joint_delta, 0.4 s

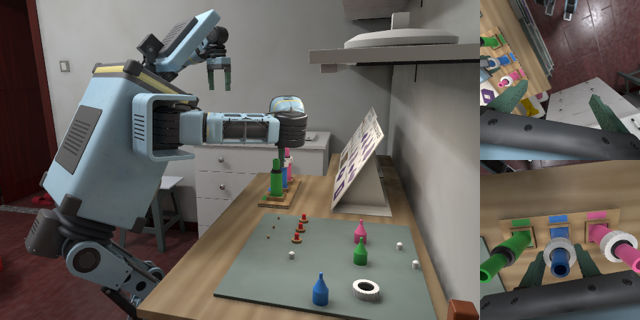R joints 116 35 -81 93 86 -96 103, 554 -182 126, 0 0 -100, 72 69 0, 50. L joints 146 24 -76 84 113 -115 68, 484 120 403, 0 0 -100, 0 100 0, 110. Torso joints 354. Base. Camera -384 -1179 476, 58 78 -24, 80 -60 -3

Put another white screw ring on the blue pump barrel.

R497500501500498501710491 L499500500500500501500500 B500500500
